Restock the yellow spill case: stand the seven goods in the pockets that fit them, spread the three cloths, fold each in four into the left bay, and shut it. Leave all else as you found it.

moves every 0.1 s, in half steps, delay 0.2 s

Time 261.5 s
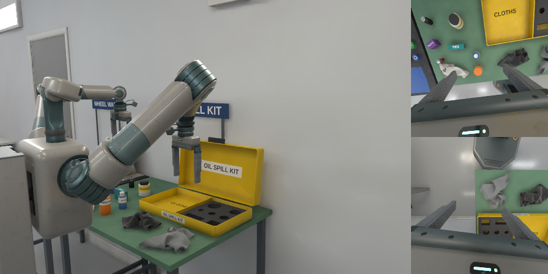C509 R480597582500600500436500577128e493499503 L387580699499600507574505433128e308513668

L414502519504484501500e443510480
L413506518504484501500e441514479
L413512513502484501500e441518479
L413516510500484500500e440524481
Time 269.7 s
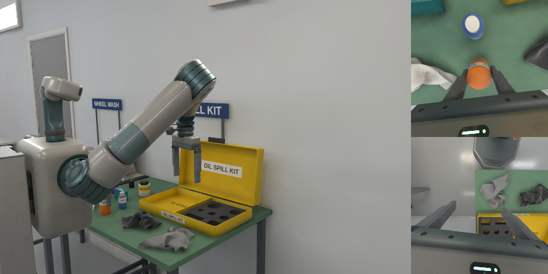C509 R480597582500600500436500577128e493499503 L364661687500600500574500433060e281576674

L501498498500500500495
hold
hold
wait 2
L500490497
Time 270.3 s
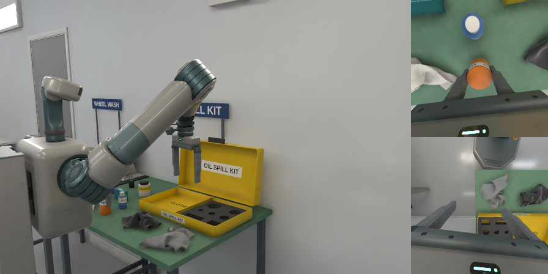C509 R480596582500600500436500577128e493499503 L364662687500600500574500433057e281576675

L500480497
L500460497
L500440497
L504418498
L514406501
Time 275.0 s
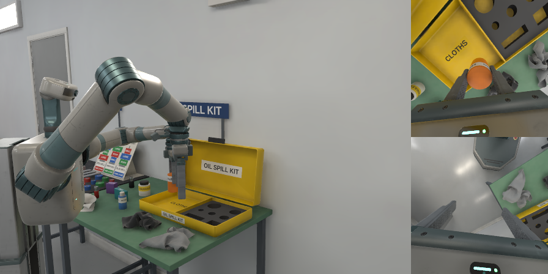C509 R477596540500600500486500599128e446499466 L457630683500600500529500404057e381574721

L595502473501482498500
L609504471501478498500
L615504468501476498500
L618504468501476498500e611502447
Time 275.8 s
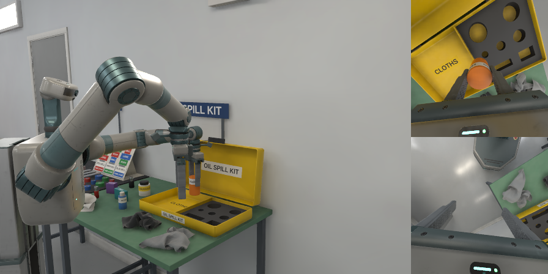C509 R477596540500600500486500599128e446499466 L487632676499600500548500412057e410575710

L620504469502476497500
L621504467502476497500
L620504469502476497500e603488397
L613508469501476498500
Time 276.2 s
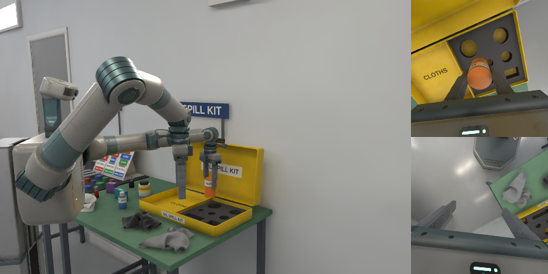C509 R477597540500600500486500599128e446499466 L507633671499600499559500420057e427576698

L603512474502478497500
L581522478502484497500
L559528484502488497500
L540536490501492498500
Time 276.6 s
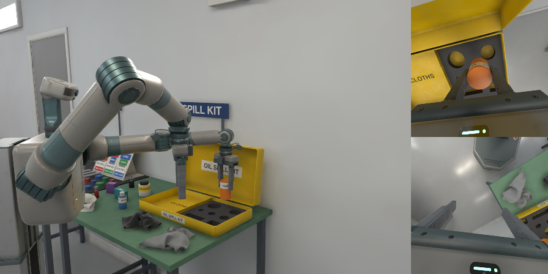C509 R477597540500600500486500599128e446499466 L527635666499600499570500428057e443574681

L526542495501494498500
L514548498
L507550498
L502542497
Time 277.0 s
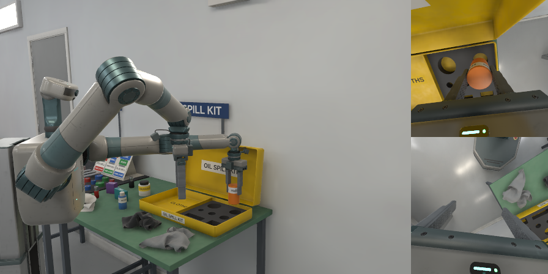C509 R477597540500600500486500599128e446499466 L535641663499600500574500432057e450576670

L500532497
hold
L496506499
hold
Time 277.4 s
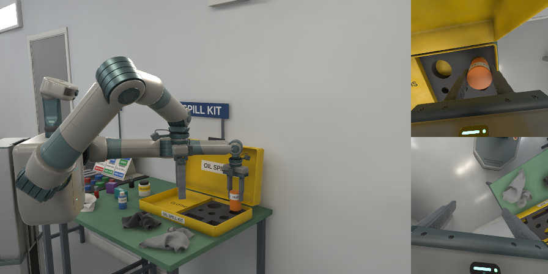C509 R477597540500600500486500599128e446499466 L537649663500600500574500433057e451580667

hold
hold
hold
hold
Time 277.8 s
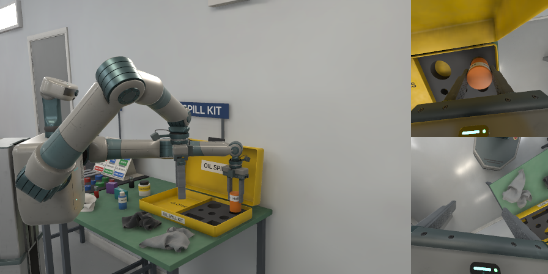C509 R477597540500600500486500599128e446499466 L537650663500600500574500433057e451581667

L496498499
L494500501
L494504501
L494508501
L496510499
L497512500
L496514499
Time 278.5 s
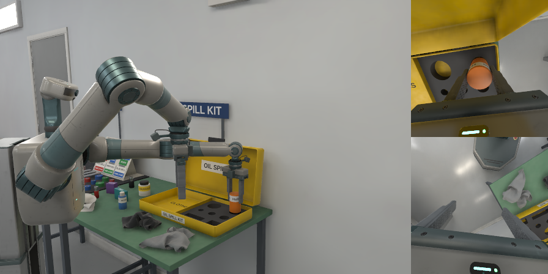C509 R477597540500600500486500599128e446499466 L536651664500600500574500433057e451582668

L497518498
L496524499
L496526499
L496524499
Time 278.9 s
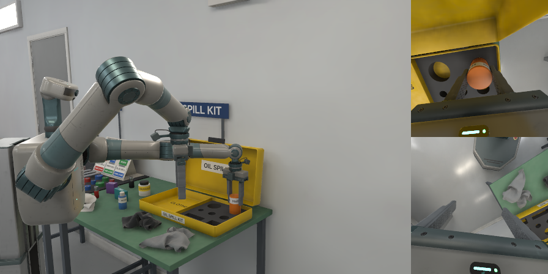C509 R477597540500600500486500599128e446499466 L536654664500600500574500433057e451583667

L497520498
hold
hold
hold
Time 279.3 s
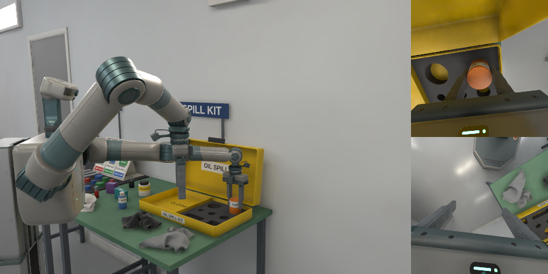C509 R477597540500600500486500599128e446499466 L536659664500600500574500433057e451586667

hold
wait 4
L494496498500498500515
hold
hold
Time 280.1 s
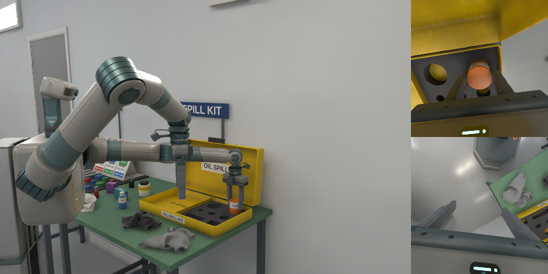C509 R477597540500600500486500599128e446499466 L536660664500600500574500433057e451586666

L496498499
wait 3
L497490498
L497478498
L497456498
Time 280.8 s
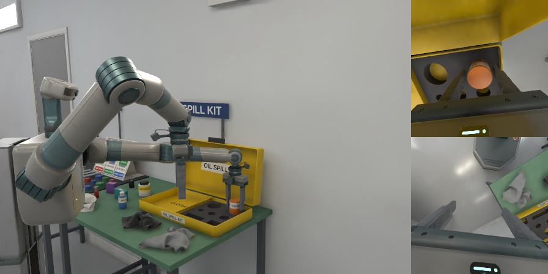C509 R477597540500600500486500599128e446499466 L536660664500600500575500434072e451586667

L496436499
L496418499e504452501
L496406499
L494392501
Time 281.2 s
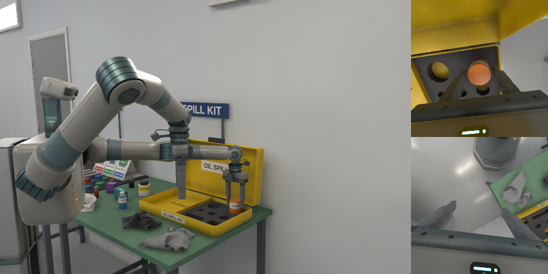C509 R477597540500600500486500599128e446499466 L536655664500600500575500433072e451584667

L488388503500500500503
L474400515
L454420528500502500504
L430450548
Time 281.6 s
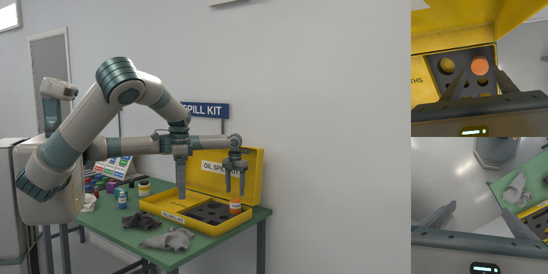C509 R477597540500600500486500599128e446499466 L536638664500600500575500434073e450575670

L411476561499500502504
L398494571
L393502575499500502504e409508600
L390504575
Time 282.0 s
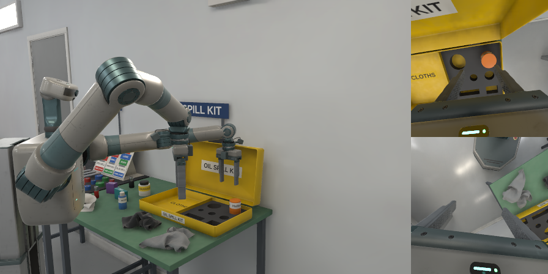C509 R477597539500600500486500599128e446499466 L527628671501600501574500433081e442571682

L390504575499500502503
L388504574
L390506575499500502504
L390506575
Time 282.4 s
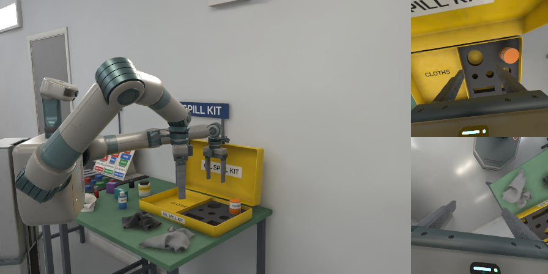C509 R477597540500600500486500599128e446499466 L510629683501600501574500433088e426573699

L390504575499500502504
L390504575
L391504574499500502503
L391504574
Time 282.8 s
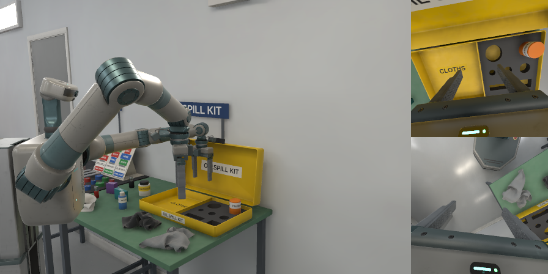C509 R477596540500600500486500599128e446499466 L492630696501600500574500433096e408574711

L391504574500500500504e396492537
L391504574
L393502575502500501504
L391502574
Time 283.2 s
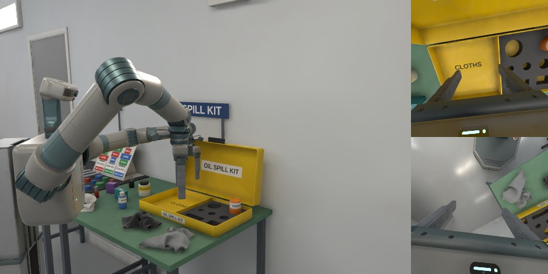C509 R477596540500600500486500599128e446499466 L475631709500600500574500433103e390575719

L391504574499500502503
L390502575
L391504577500500500504
L391502577
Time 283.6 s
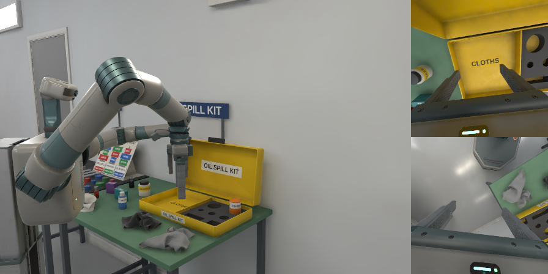C509 R477597540500600500486500599128e446499466 L458632722500600500574500433110e372573723

L393502575502500501503
L391502574
L391504574500500500504
L393504575
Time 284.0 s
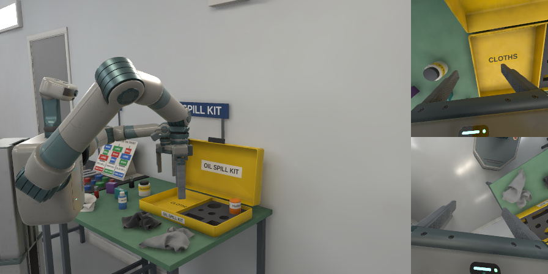C509 R477596540500600500486500599128e446499466 L440633735501600500574500433117e355572724

L393502575500500500504
L393502575
L395502572
L407502563e450496490
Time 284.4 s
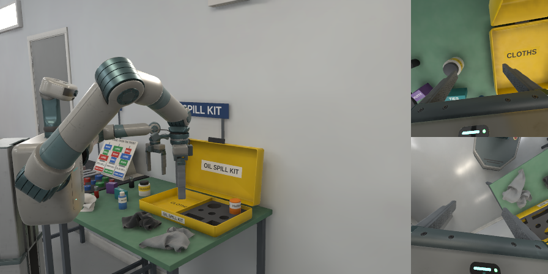C509 R477596540500600500486500599128e446499466 L423634748501600500574499433125e341570723

L422502552
L443500537
L461500526
L479498512
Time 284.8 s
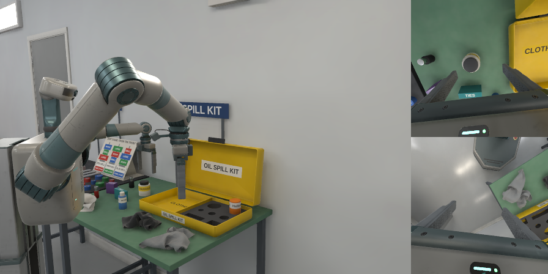C509 R477596540500600500486500599128e446499466 L407635759500600500574499433125e331568721

L489498504
hold
hold
hold
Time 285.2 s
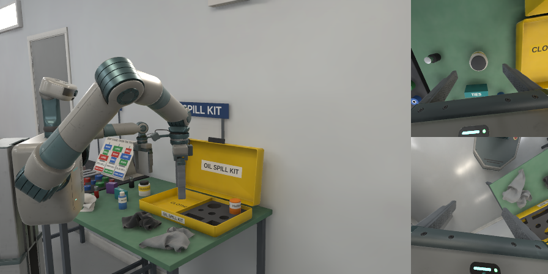C509 R477597540500600500486500599128e446499466 L403635763500600500574500433125e329568720

hold
hold
L500496497
L502496497
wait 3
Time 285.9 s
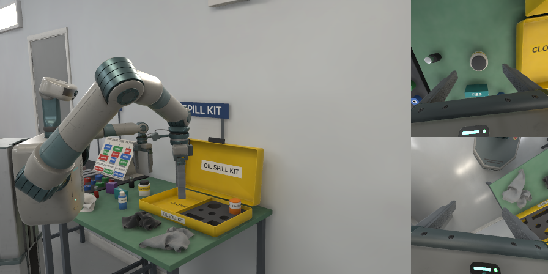C509 R477596540500600500486500599128e446499466 L403635763500600500574500433125e329568720

L497506498
L497518498500500500495
L498538499
L498556499500498500495
L497570500500500500495
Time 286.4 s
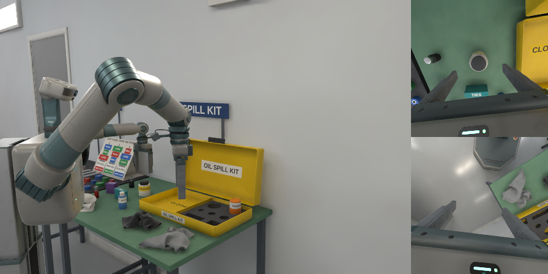C509 R477597540500600500486500599128e446499466 L403636763500600500574500433123e329568720

L497574500501500498495
L497574500501500498495
L498572499501500498495
L500568497500500500495
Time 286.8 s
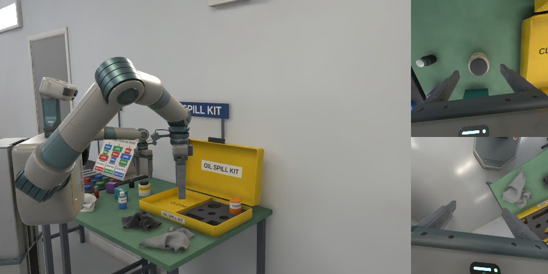C509 R477597540500600500486500599128e446499466 L403647763500600500574500433113e330568721

L500564497500500500495
L498552499502500501495
L497538498502500501495
hold
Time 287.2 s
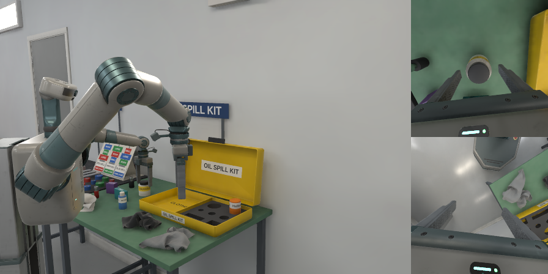C509 R477596540500600500486500599128e446499466 L403659763500600500574500433103e332569721

L497506498501500498500
hold
hold
L500498497
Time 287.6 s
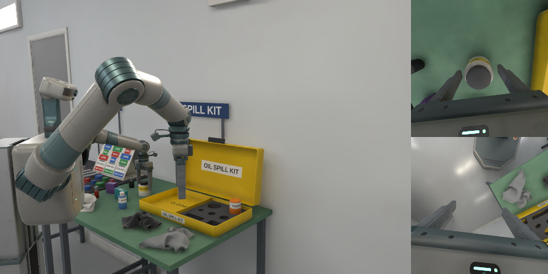C509 R477597540500600500486500599128e446499466 L403664763500600500574500433098e333569721

hold
hold
L498496499500500500495
L498496499
L498496499500500500495
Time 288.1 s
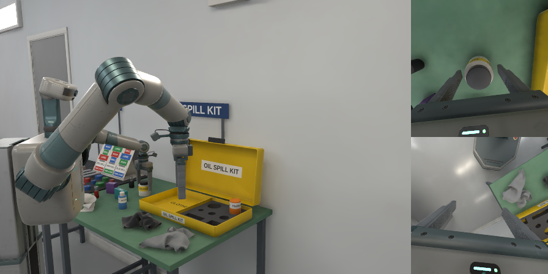C509 R477597540500600500486500599128e446499466 L403664763500600500574500433098e333569721

hold
L500498497500500500495
hold
L498498496500500500495
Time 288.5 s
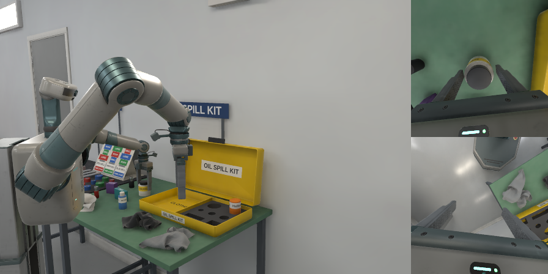C509 R477597540500600500486500599128e446499466 L403664764500600500574500433084e333569721

hold
L497496498500500500495
L498496499
L498496499500500500495
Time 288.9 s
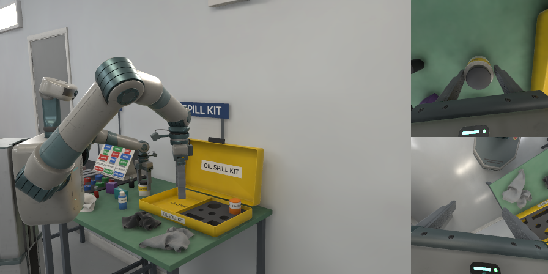C509 R477597540500600500486500599128e446499466 L403664763500600500574500433074e333569721

hold
L500498497500500500495
hold
L500498497501500498495
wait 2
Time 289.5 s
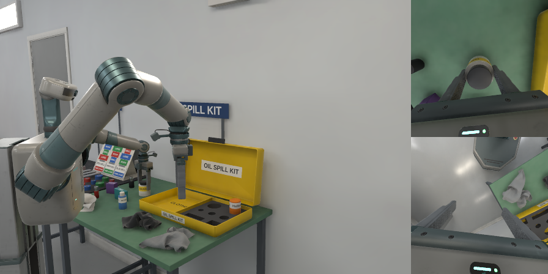C509 R477596540500600500486500599128e446499466 L403664763500600500574500433070e333569721

L498498499
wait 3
L498490499500500500500
L498478499
L498456499
L498434496e487500498
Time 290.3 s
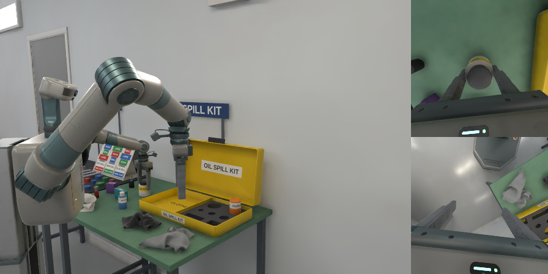C509 R477597540500600500486500599128e446499466 L403664763500600500574500433070e333569721

L501410496e485500497
L502394494e488498496
L511394488e496500499
L525404479
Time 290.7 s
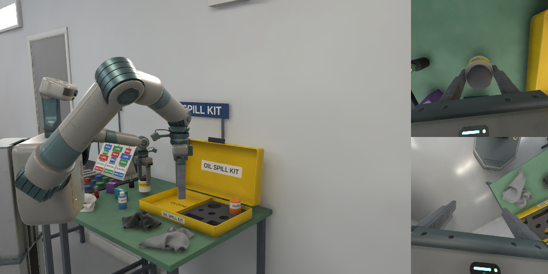C509 R477596540500600500486500599128e446499466 L403655763500600500574500433070e331569721

L546426464
L567448450
L583470437
L595484431
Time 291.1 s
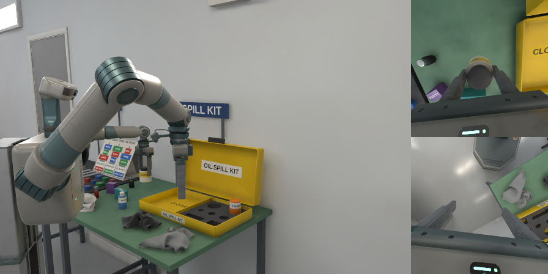C509 R477596540500600500486500599128e446499466 L406640761500600500574500433070e331569721

L602492426
L604496423
L604496423
L604496423
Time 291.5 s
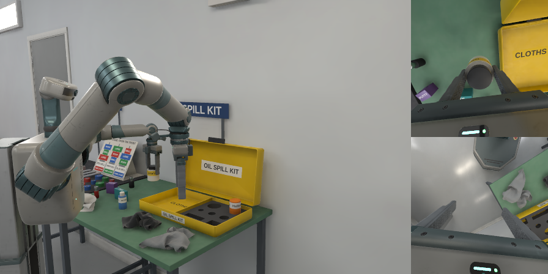C509 R477597540500600500486500599128e446499466 L421637750500600500574500433070e340570723

L604496423
L607496422
L607496422
L604496423
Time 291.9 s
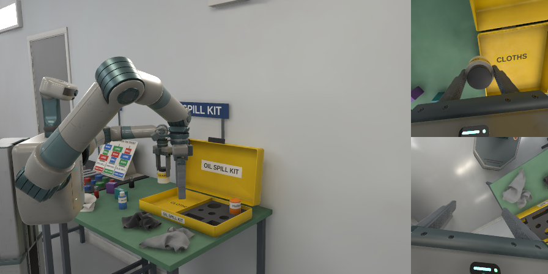C509 R477597540500600500486500599128e446499466 L438637738500600500574500433070e354572724

L604496423
L604496423
L604496423e610508479
L604496423e613502474
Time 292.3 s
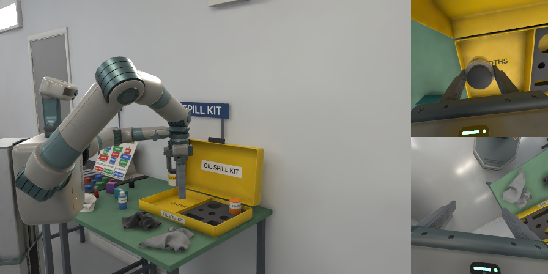C509 R477597540500600500486500599128e446499466 L456637726500600500574500433070e371574723

L604496423
L604494423
L604494423
L606496424
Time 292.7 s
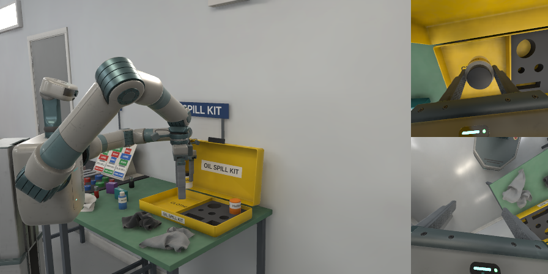C509 R477597540500600500486500599128e446499466 L473637713500600500574500433070e389575719

L606496424
L603496424
L598500428
L589506434
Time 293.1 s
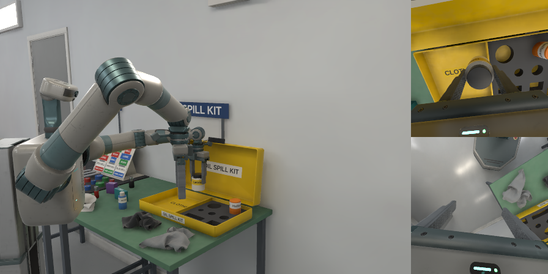C509 R477596540500600500486500599128e446499466 L491637701499600500574500433070e407576712

L569516447
L548526461
L529536474
L517546483e523520479
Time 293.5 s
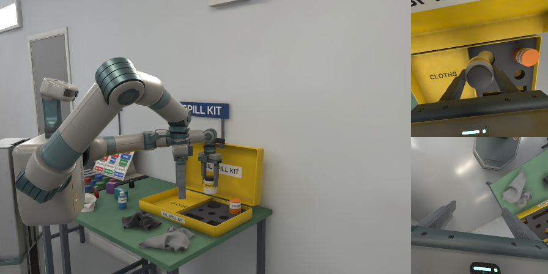C509 R477597540500600500486500599128e446499466 L506638690499600500574500433070e422577702

L509552492e516522485
L504556495e511524488
L500548497e506522492
L500536497
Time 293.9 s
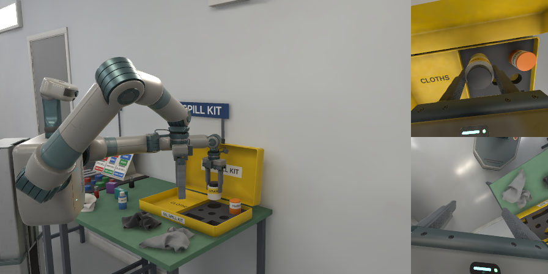C509 R477596540500600500486500599128e446499466 L511645687500600500574500433070e426580698

L497518498
hold
hold
hold
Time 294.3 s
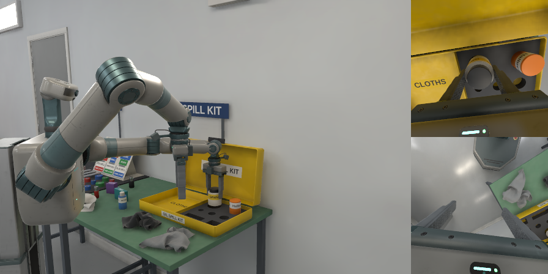C509 R477597540500600500486500599128e446499466 L511653687500600500574500433070e426583698

L497498498
L496500499
L494502501
L494504501
L496506499
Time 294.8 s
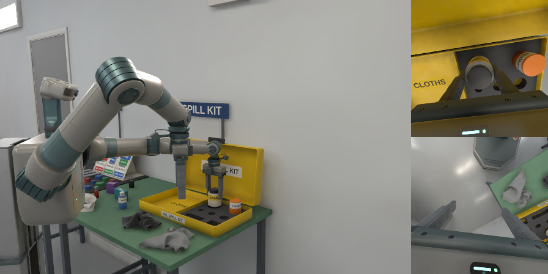C509 R477597540500600500486500599128e446499466 L511653687500600500574500433070e426583698

L497508498
L497510498
L497510498
L497514498
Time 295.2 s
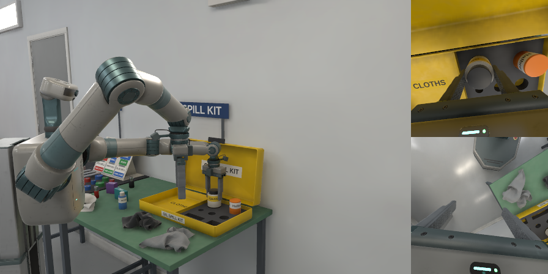C509 R477596540500600500486500599128e446499466 L510655687500600500574500433070e425584698

L497518498
L500522497
L500524497
L500520497
